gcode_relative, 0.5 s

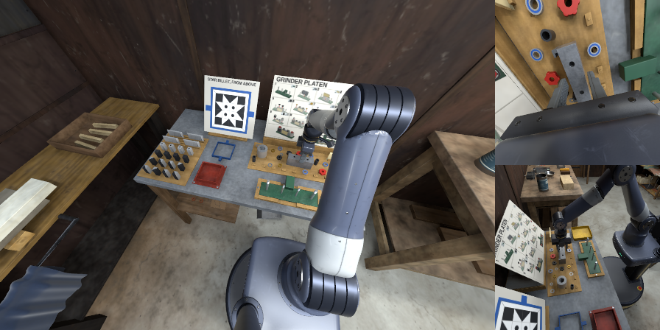R 563 24 77, -1 0 -100, -100 5 1, 40. Base. Camera 13 170 703, 57 13 -81, 22 -97 0

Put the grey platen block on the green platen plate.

G91 G1 X0.2 Y0.1 Z-19.8 A0.0 B0.1 C0.0 S20.0
